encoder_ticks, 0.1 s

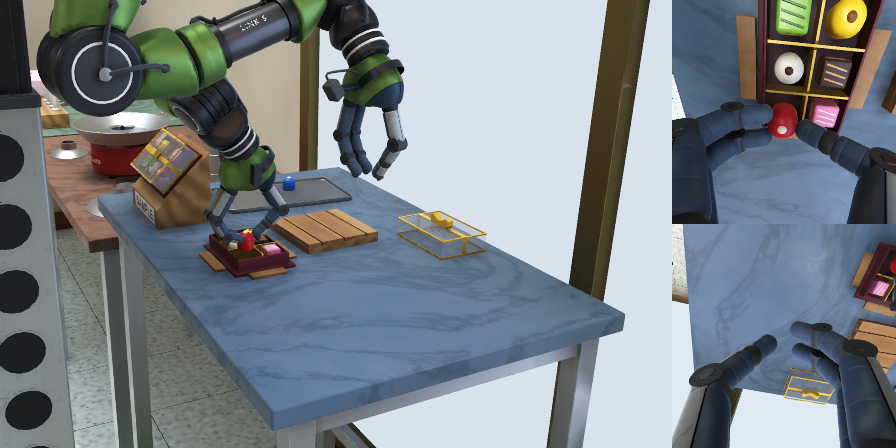R joints -4 -21 130 -38 -95 -114, 342 -270 202, 0 0 -100, -34 94 0, 12, tips 0 -15 145, 12 14 147, -12 14 147. L joints -75 -8 94 -38 -77 -100, 229 -90 47, -3 0 -100, 100 0 -3, 18, tips 0 18 130, 12 -18 131, -12 -17 131. Torso joints 831. Base. Camera -205 -1165 490, 46 82 -34, 88 -48 2
1999,1810,3528,1612,968,753,12,0,-15,145,12,14,147,-12,14,147,1198,1954,3116,1619,1170,914,18,0,18,130,12,-18,131,-12,-17,131,831,0,0,2048

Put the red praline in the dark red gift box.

2000,1810,3527,1612,969,753,12,0,-15,145,12,14,147,-12,14,147,1199,1956,3112,1623,1174,915,15,0,17,129,12,-15,130,-12,-16,130,831,0,0,2048
